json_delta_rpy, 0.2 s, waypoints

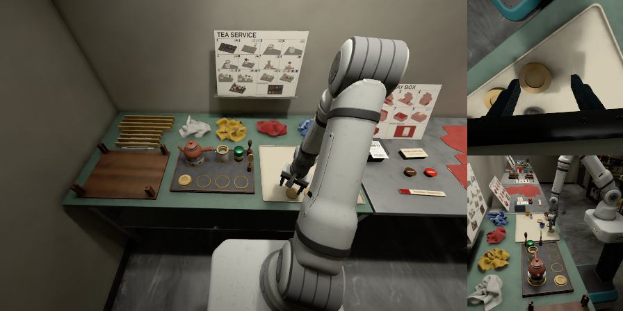R 426 -91 60, -1 1 -100, 50 86 1, 71. Base. Camera 0 151 806, 63 1 -78, 2 -100 0

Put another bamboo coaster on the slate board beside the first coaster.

{"arm": {"position": {"x": -2.6, "y": -21.2, "z": -16.4}, "rotation": {"roll": -1.0, "pitch": 0.0, "yaw": 0.2}}, "base": {"forward": 0.7, "left": 0.0, "turn_left": 0.0}}
